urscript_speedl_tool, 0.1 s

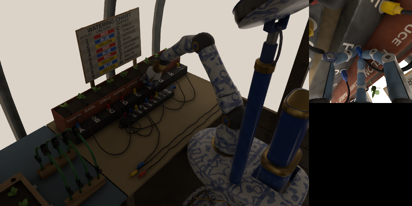R -56 946 1414, -39 84 38, -61 -55 57, 12, tips 0 -18 147, 10 7 143, -9 7 141. Base. Camera 1037, -1 62 79, 100 1 0

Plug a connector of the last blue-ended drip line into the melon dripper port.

speedl(in_tool([0.001, 0.003, 0.002, 0.00, 0.00, 0.00]), a=5)
rq_move(255)
set_thumb([0.000, 0.000, 0.000])
set_index([0.000, 0.000, 0.000])
set_middle([0.000, 0.000, 0.000])
set_base([0.000, 0.000, 0.00])
